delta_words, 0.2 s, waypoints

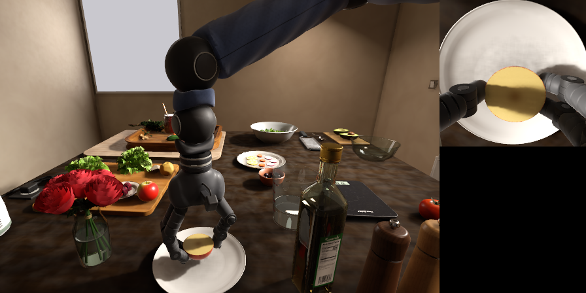R -46 350 396, 0 100 -1, -94 0 -35, 52, tips 0 -38 176, 15 37 178, -15 37 178. Camera 1334, 0 31 95, 100 1 0

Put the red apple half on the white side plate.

R right 1 down 14 tipaway 0 close 15t500508498i500494499m500494499
